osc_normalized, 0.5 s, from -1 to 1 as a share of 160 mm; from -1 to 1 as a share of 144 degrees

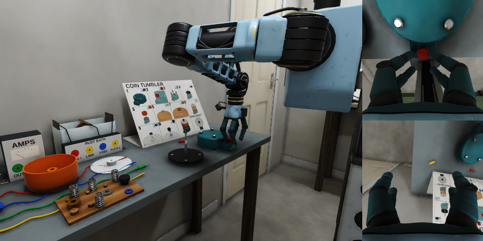R 459 -297 273, 0 0 -100, 0 100 0, 112, tips 19 -66 131, 19 66 131, -19 66 131, -19 -66 131. L 307 -19 59, 0 0 -100, -18 -98 0, 32, tips 19 24 131, 19 -24 131, -19 -23 131, -19 24 131. Base. Camera -21 740 321, 60 -77 -23, -79 -61 -1

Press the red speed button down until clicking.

[0.000, 0.000, 0.000, 0.000, 0.000, 0.000, -1.00, 0.000, 0.000, 0.000, 0.000, 0.000, 0.000, 0.000, 0.000, 0.000, 0.000, 0.000, 0.000, 0.001, -0.002, -0.031, 0.000, 0.000, 0.000, 0.43, 0.000, 0.000, 0.000, 0.000, 0.000, 0.000, 0.000, 0.000, 0.000, 0.000, 0.000, 0.000, 0.000, 0.000, 0.000]
